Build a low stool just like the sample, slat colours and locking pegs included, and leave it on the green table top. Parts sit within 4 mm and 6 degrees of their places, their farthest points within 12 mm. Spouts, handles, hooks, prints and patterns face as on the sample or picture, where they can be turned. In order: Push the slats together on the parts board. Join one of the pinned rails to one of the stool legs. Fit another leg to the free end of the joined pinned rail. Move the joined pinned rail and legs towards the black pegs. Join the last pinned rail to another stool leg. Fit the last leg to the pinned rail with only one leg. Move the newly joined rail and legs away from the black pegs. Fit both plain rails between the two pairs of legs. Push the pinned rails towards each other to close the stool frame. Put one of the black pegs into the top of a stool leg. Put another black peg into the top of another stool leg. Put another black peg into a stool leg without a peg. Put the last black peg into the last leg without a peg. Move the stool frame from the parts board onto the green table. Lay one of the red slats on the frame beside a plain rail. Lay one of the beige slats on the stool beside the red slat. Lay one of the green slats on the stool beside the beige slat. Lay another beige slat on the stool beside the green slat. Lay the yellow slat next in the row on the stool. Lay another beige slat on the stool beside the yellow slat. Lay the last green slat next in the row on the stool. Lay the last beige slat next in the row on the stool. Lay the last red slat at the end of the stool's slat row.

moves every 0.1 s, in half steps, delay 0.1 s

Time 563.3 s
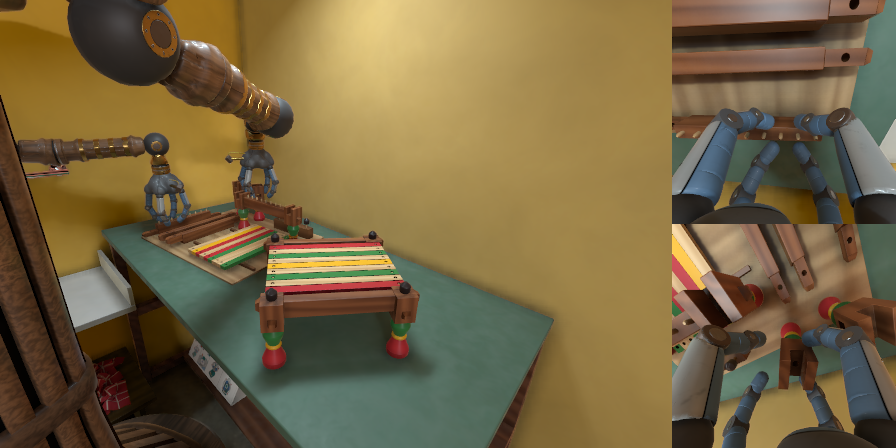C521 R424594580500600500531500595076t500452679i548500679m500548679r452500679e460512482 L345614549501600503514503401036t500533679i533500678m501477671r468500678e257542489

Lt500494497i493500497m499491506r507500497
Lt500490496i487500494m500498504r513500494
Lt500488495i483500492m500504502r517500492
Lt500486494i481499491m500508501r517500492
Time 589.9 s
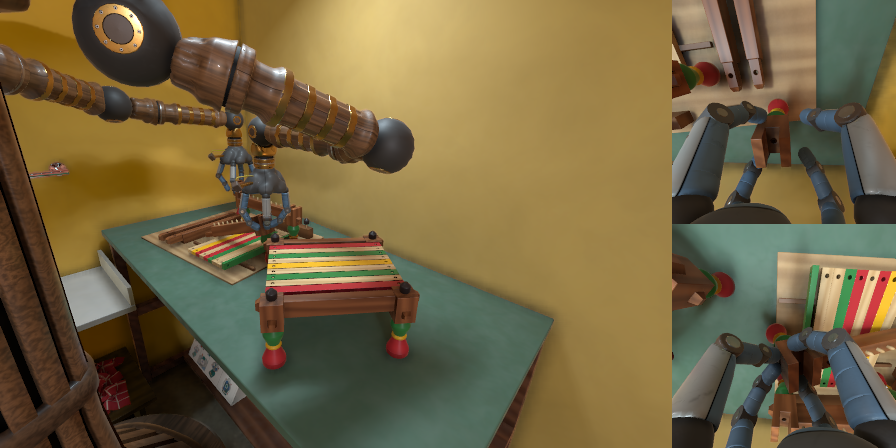C521 R451592490499600501479499598032t500480670i530489675m494532675r485496670e528520417 L398594598500600500400500494062t500539679i543501679m500458679r458500679e325510523

R511472491508504510500 Lt500494500i502499500m501498499r512500500
R511474491508504510500r499503501 L497498499t500495500r505500500
R510476490507502508500 Lt500497500r506500500
R510476490505502509500 Lt500494497i487499496m501513496r508500496
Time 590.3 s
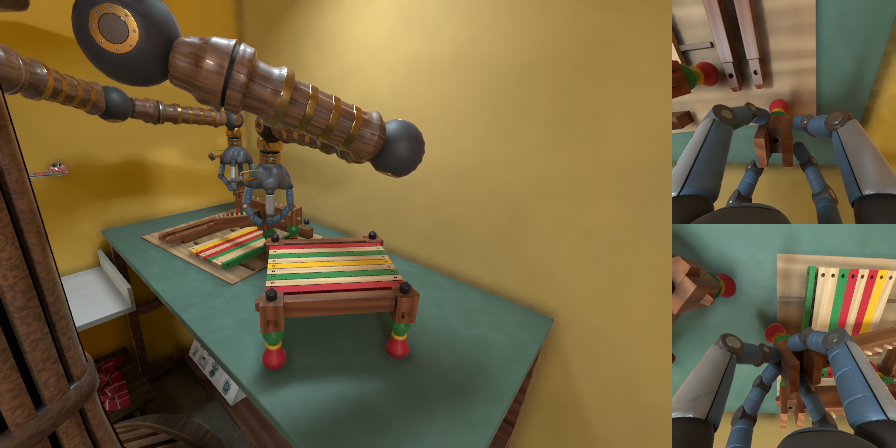C521 R454587488493600506481493598033t500480670i530489675m494532675r485496670e531520408 L398594598500600500400500494053t500530679i543501679m499457679r470500679e326509523

R510474490506504510500 Lt500485492i472499489m501528490r522500488
R511476491508504510500 Lt500477486i459499479m501540480r533500478
R511476491508504510500 Lt500477485i458497476m503540477r533499477
R509474491505504509500 Lt500484490i461493477m507538478r522497486
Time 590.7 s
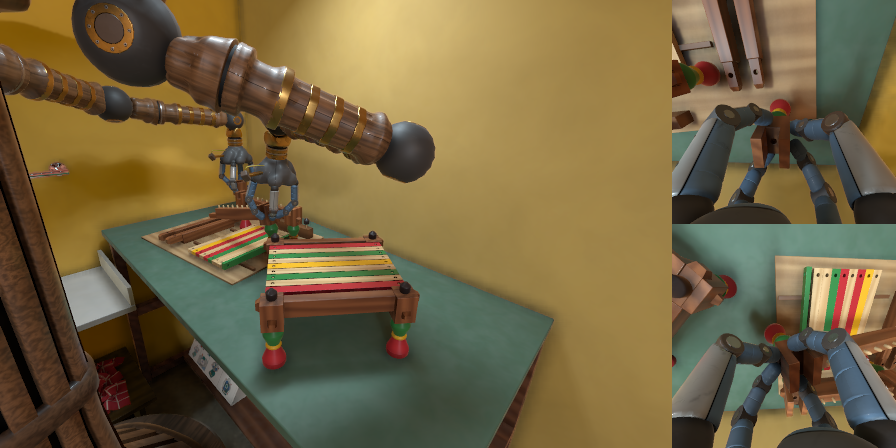C521 R457582486487599511484487598033t500480671i530489675m494532675r485496670e533521399 L398594598500600500400500494031t500516672i534506676m494466677r487503670e326510523

R509476491505502509500e505496472 Lt500491495i463490478m511537478r512496494
R507480492505502509500 Lt500492496m512538477r510496495
R505486493 L496490497t500492495i463489477m513538476
R501492497r498504502 L496478497i463488477
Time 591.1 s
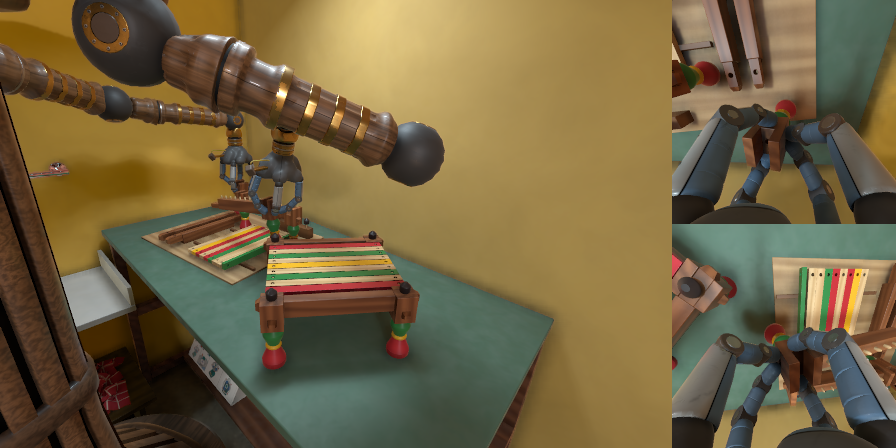C521 R459578485482597514487484598033t500480671i530489675m494532675r485496670e535520393 L398594598500600500400500494028t500514671i533507676m493467676r489503669e325509523

R497496499503500501500 L494458494i462488476m514539475r510496494
L493438488t500493495i462487476m515539475r509496495
R496496497502500503500m518463473 L484440468i461487475m516540474e464476509
L473462439500498500500m516539474r508496496
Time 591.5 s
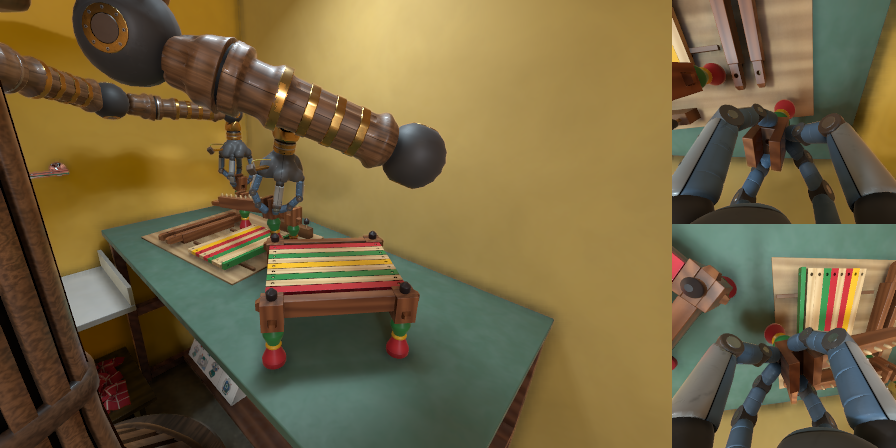C521 R459578485482597514487483598033t500480671i530489675m493532675r485496670e534520392 L397584597500600500400500494028t500514671i533507676m493467676r489503669e318505525

L463480422t500493496i462486475m517538475
L457488407497498499500t500494496i462485475r507496497e416518489
L453490396497496499500m518538474r506496497e413520484
L452490389497496499500i462484475m519538474e415522479
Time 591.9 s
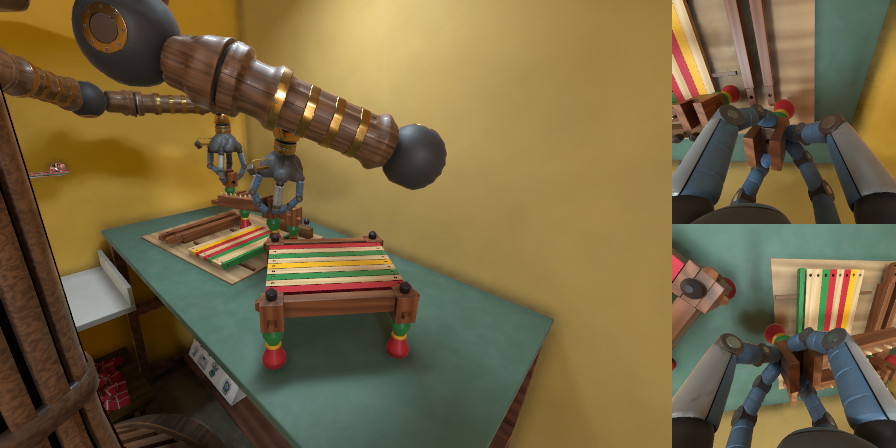C521 R459578485481597514487483598033t500480671i530489675m493532675r485496670e534520392 L389580579500600501400500492028t500514671i533507676m493467676r489503670e297508523

L450492386496496500500t500494497i463484476m519538475r505496498e420522476
L452492389496496500500t499495497i463483475m520538474r504496498e429520475
Rt500501499 L459492394r503496499e443518477
Rr498505502 L486494405496498500500t499495497i462482475e471516484
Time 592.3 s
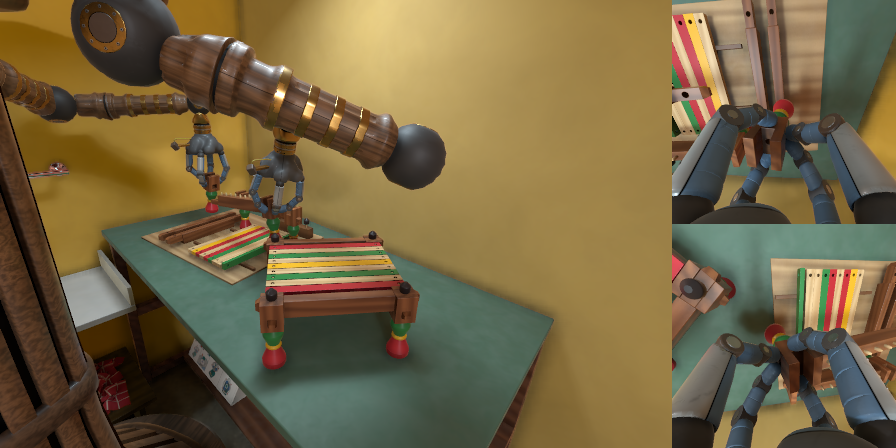C521 R459578485481597514488483598033t500480671i530489675m493532675r485496670e534521392 L379578555500600502401501489028t500514671i533507676m494467676r489502670e279512517

L512496422t499496497m521538473r502496500e503512496
L526498449i462481474
L527498471498500501500t499496498
L515498485t499496498i462480474r502496500
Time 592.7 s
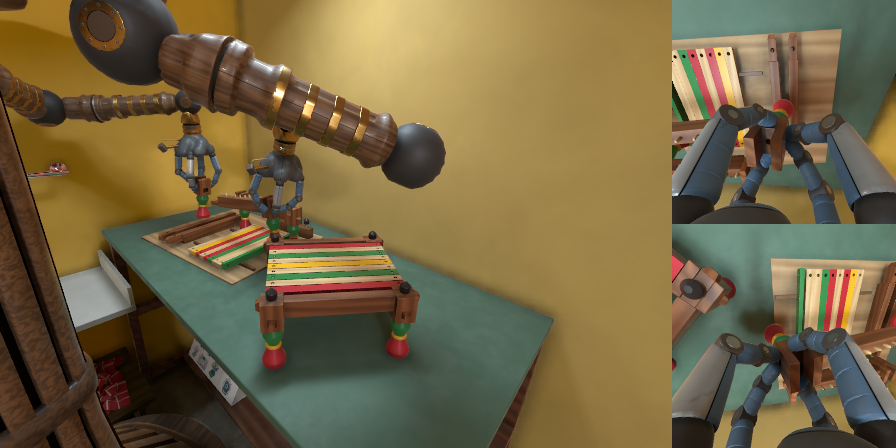C521 R459578485481597514488483598033t500480670i530489675m494532675r485496670e534520392 L381577540500600500401500489029t500515671i533507676m494467676r488502670e280514517

L502498495
Lt499497498i462479473r501496500
hold
hold
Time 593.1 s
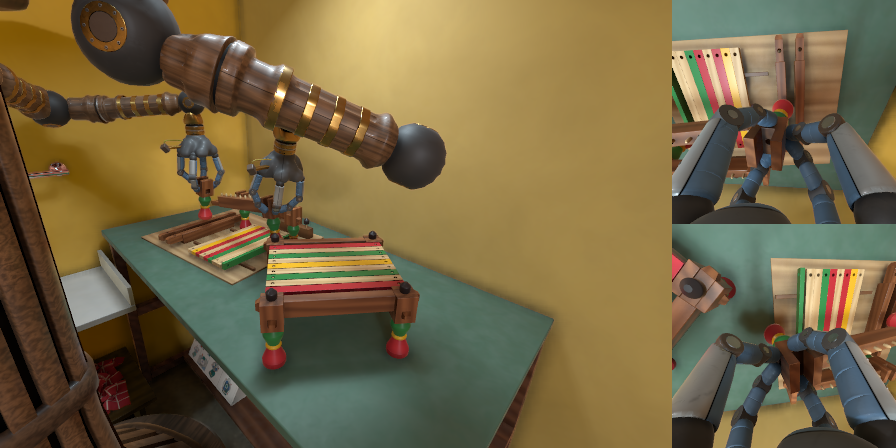C521 R459578485481597514487483598033t500480670i530489675m494532675r485496670e534520392 L382577539500600500401500488029t500515672i533507676m494466676r488502671e281514517

Ri468526479r497505502 L499498498499500498500m521539473
R497496499504502503500 L499500498495498496500
R496496497506504503500t500500501 L499502498494496494500r501495500
R496498497507504505500 L498502497494494490500i461480473m520539473r500495501
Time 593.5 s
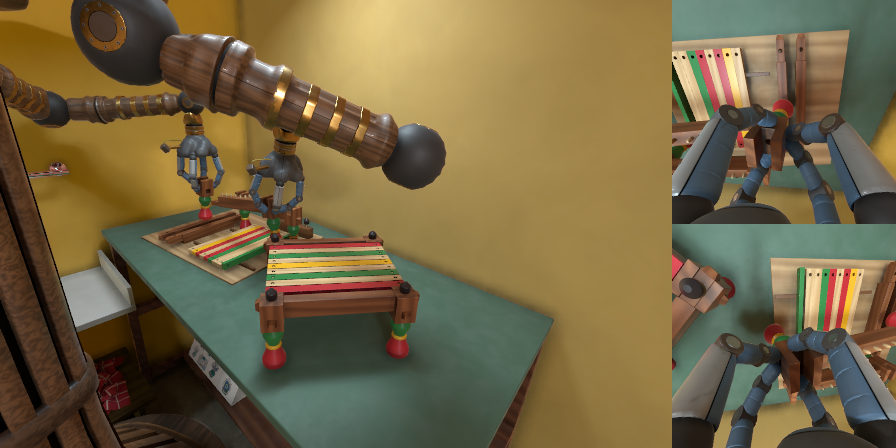C521 R459578485481597516489482598033t500480670i530490675m494532675r485496670e534521390 L383578539502600498401502487029t500515672i533507676m494467676r488502671e280516516

R496498497507504505500 L498502497493494488500
R496498497507504505500t500500499r497506502 L498502497491494489500
R495498498507504505500 L501502497492494490500t499498499
R491498500 L503502496494498494500
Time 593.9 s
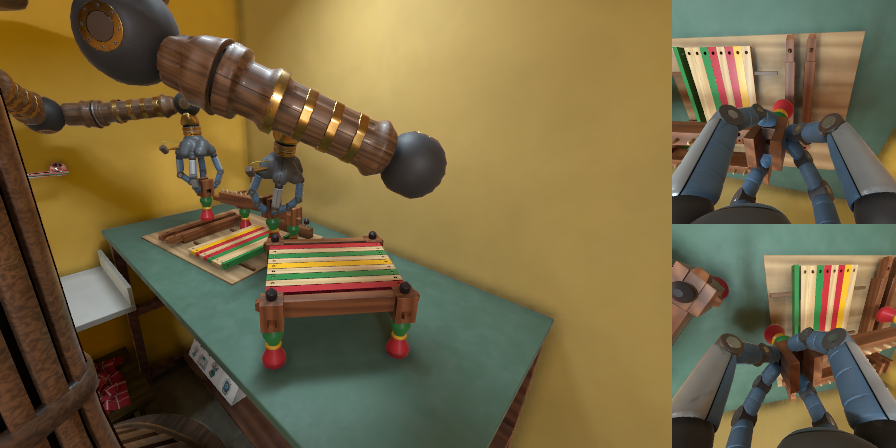C521 R458578485479595521492477597033t500480670i530489675m494532675r485496670e533525386 L383579539510599492402509482029t500515672i533507676m494467676r488502672e277520513

R490498503 L506500494
R491496505 L508500493499502498500
R489496504t500501500 L510498492498504497500
R485496506r497506503 L510498490r500493500
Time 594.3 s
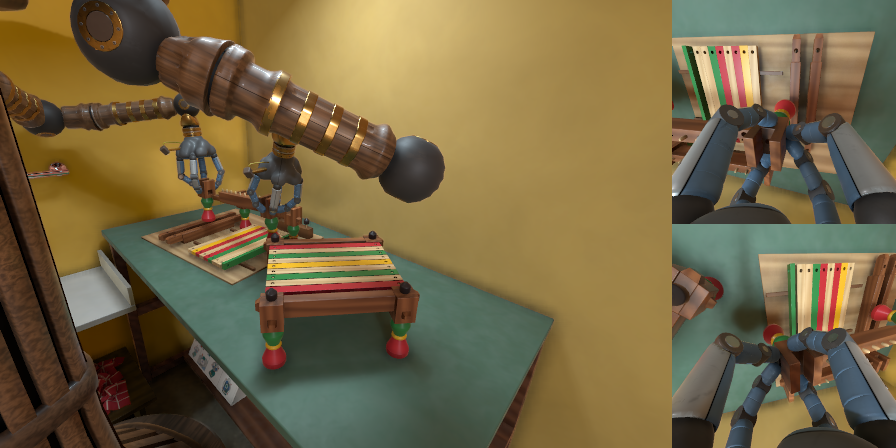C521 R457578486479595522493476597034t500479670i530489675m493532675r484496670e533525388 L384579538512599491402510482029t500515672i533507676m493467676r488503672e277521513

R483496507t500501500 L513498486
R498496497501500502500r498508502 L496498497500500500500m522538473
R500498496504500503500t500508496i469511482m508469483r516505489 L495496498499502498500t500487492i466494480m509533481r520495485
Lr520497484
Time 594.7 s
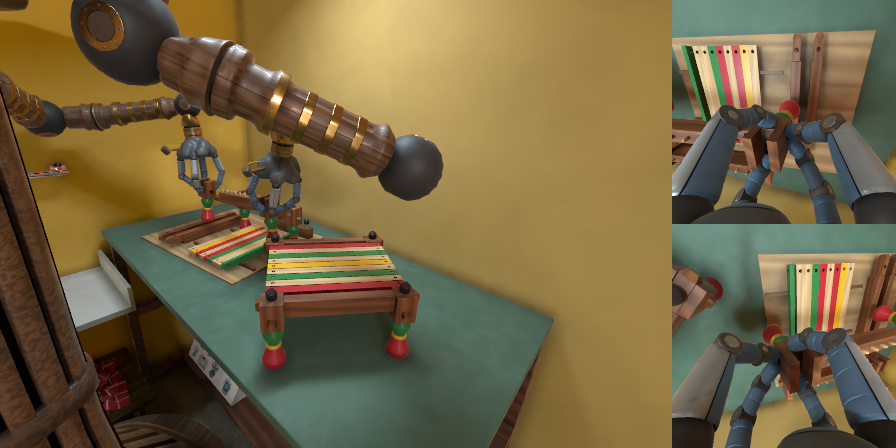C521 R457578486479595521493477597033t500479670i530490675m493532675r484496670e533525388 L384579539511599491402509483029t500516672i532506676m491468675r487504672e277521513

Rm507468482r514504489 Li466493480m509534480
Rt500505497i468511481m509468482r513504491 Lt500489492r516497487
Rt500503498i467511480r511504492 Lr517496487
Ri466511479m513471483r509503495 Lt500490493
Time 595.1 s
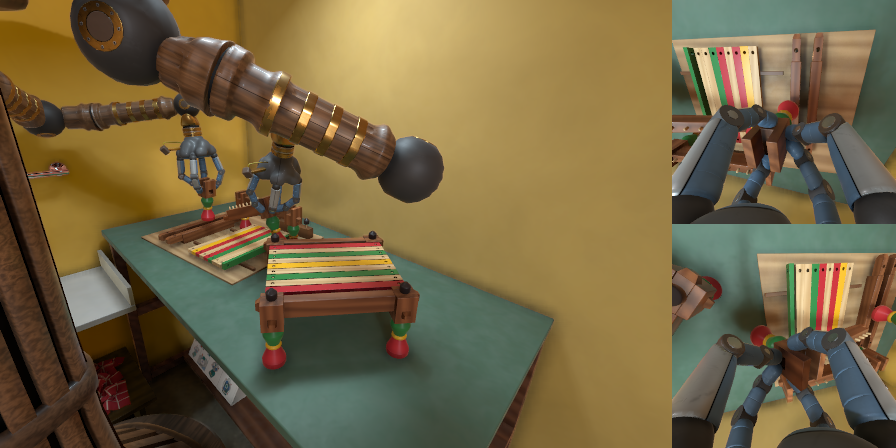C521 R457578486479595522493476597025t500484668i531489675m489528674r488496667e533525387 L384579538512599490402510483027t500514671i532507676m490468675r490504669e277521513

Rt500501500i466512479
R498492497501500502500m514472483 L496498497499500498500
R499486498501498502500r508503495 L496500497497500495500
R498478501501498502500i466513478m515472482 L496502500495502491500
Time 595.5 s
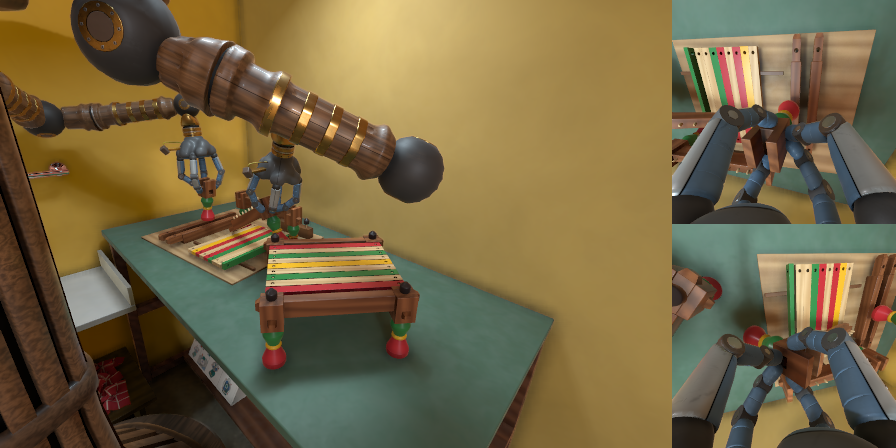C521 R457577486478595522493476597025t500484668i531489675m489528674r488496667e533525387 L384579538513599490402511483027t500514671i532507676m490468675r490504669e276522512

R497472504499498503500r507503496 L494502501494502490500
R497470502499496503500i465513478m516471482 L492500502494502490500
R497470502499496503500 L493502504494502490500i466492480m511534480
R497468502499496503500m517471482r507502496 L495502503491500489500
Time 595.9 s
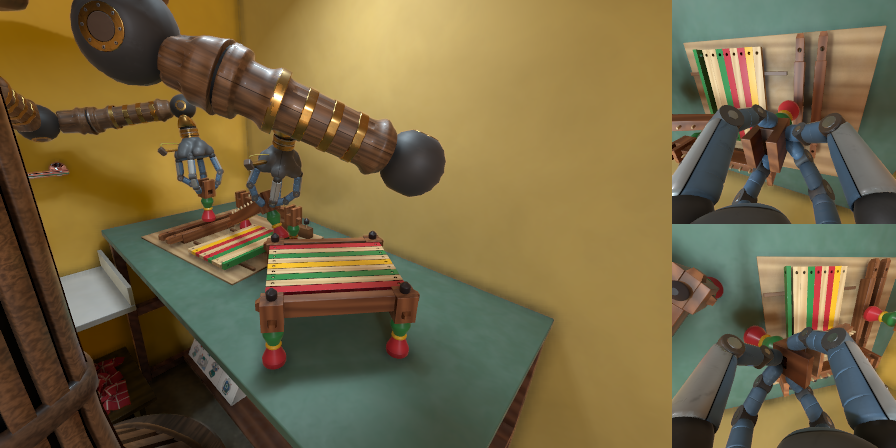C521 R456572487477595520491477597025t500484668i531489675m489528674r488496667e534522390 L384580539520597485403518484027t500514671i532507676m490468675r490504669e273526509

R498470501i465513477 L495502503491500489500
R499470503501496502500r506502497 L493502504494502490500
R497470504499496503500m518471481 L494502501494502490500
R497468504499496503500i464514476r505502497 L494502501493502488500
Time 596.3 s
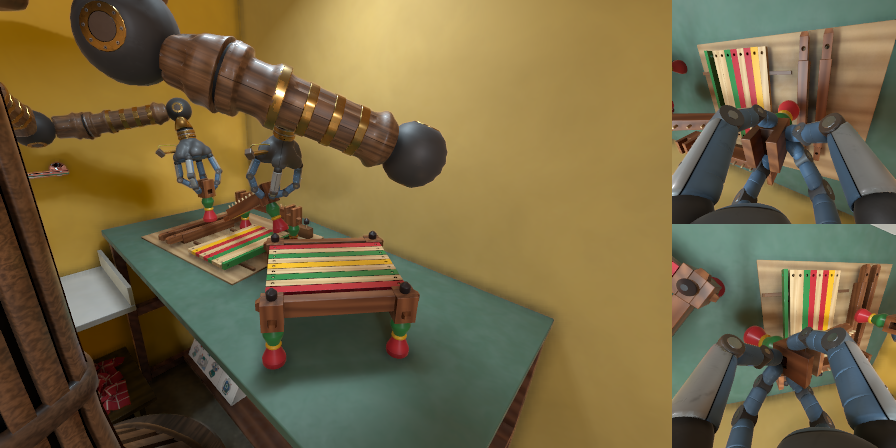C521 R456566488476595519488478597025t500483668i531488675m490528674r488496667e535518393 L383581540528594479404525484027t500514671i532506676m490468675r490504669e271530506

R498470501499496503500 L494502501491502489500
R498470501t500500501r504501498 L493502504492500490500t500490494i466491480m512534480
R499470503499498503500i463515475 L495502503494500490500
R499468503499496503500m519470480 L494502501493502488500
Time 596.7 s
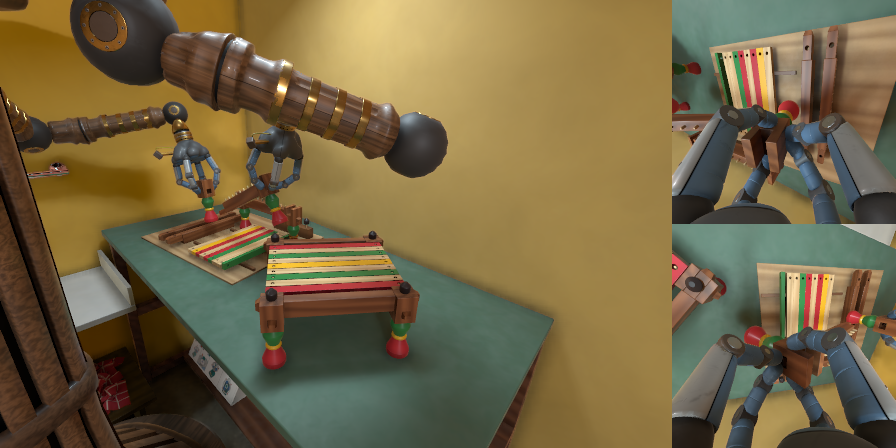C521 R456560488474595517486479597025t500483668i531488675m490528674r488496667e536515396 L382582541535590473407531483027t500514671i532506676m490468675r490504669e270534503

R497470502499496503500r503501498e503478517 L494504501493502488500
R497470502499496503500i463516475 L495502503494502490500
R498472501r503501499 L495502503495500491500
R498480501499498503500m520470480r502500499 L496500500494500494500
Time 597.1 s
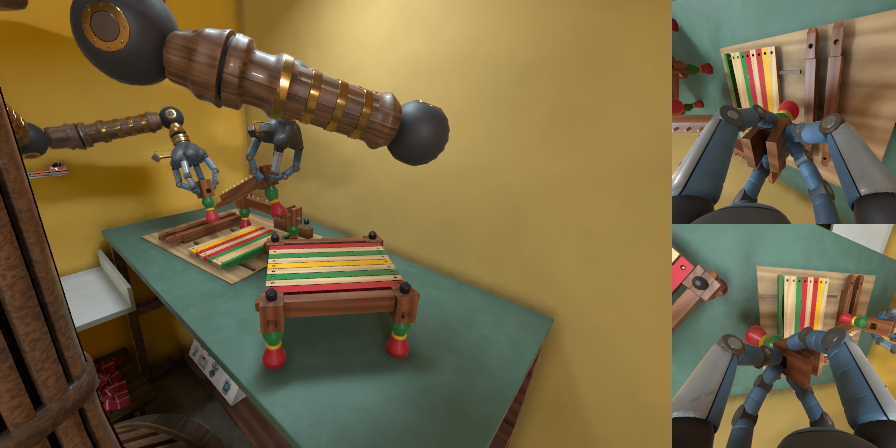C521 R456553489473595514483480597025t500483668i531488675m490528674r488496667e537510399 L382583541542585468409538483027t500514671i532506676m490468675r490504669e269537500

R499488498 Le502498503
Ri464516475 L499498498t500491494i466490479
Rr501500500
Ri463517475m521470479
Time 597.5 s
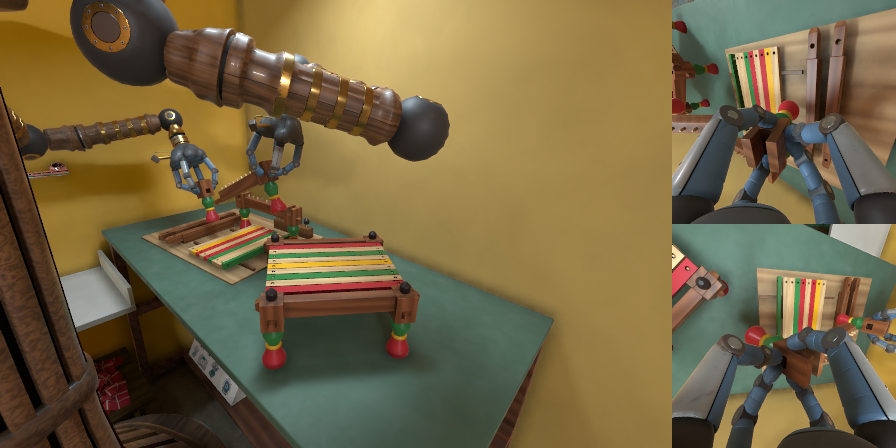C521 R456552490472595514483481597025t500483668i531488675m490528674r488496667e537510399 L381583541543584467410540482027t500514671i532506676m490468675r490504669e269537501

hold
R496504500 L492496502504500503500
R490516506i464517475m522469479r500500501 L482494508507500508500
R483528510t500499501 L469488518512500518500
R476542514r499499501 L452482529520500528500i466489479m513535479
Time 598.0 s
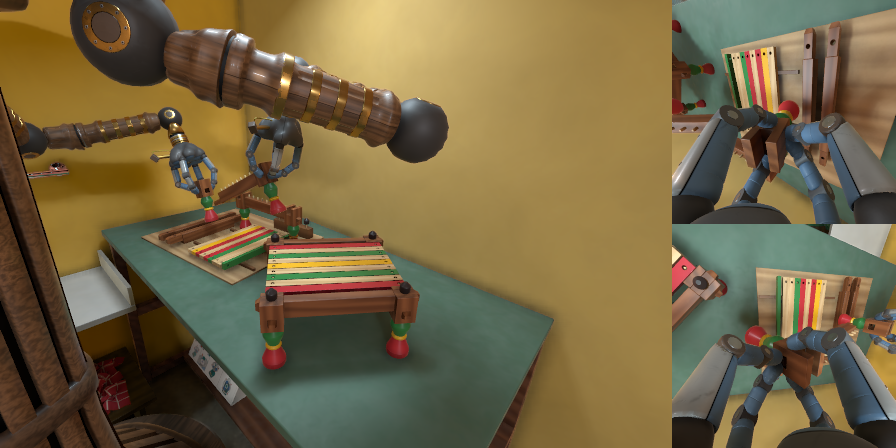C521 R454555491472595514483481597025t500483668i531488675m490528674r488496668e536512401 L379582543539587470408536483027t500514671i532506676m490468675r490504669e268533502

R472550516i464518475m522469478 L449482528522502527500e490440526
R471550518t500497503i465517477m521469479r510505492 L461486520516502521500
R474548515t500496503 L476490511510500513500
R479546512t500497502i465518476m523469478r504503496e486522517 L491496505504500507500
